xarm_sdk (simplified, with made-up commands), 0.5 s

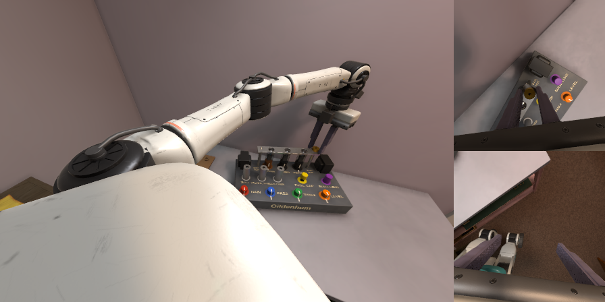R 330 -260 1092, 0 0 -100, 0 -100 0, 128. L 630 316 972, 0 0 -100, 11 -99 0, 31. Base. Head 62 40. Camera 110 75 1337, 36 68 -64, 88 -47 0
right.set_servo_cartesian([329.9, -260.3, 1092.4, 180.0, 0.0, 0.0])
right.set_gripper_position(850)
left.set_servo_cartesian([629.7, 315.8, 971.7, 179.7, 0.2, 6.0])
left.set_gripper_position(208)
base.move(0.0, 0.0, 0.0)
head.move(62.0, 40.0)

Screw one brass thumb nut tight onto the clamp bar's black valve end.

left.set_servo_cartesian([629.4, 315.4, 971.8, 179.8, 0.1, 56.7])
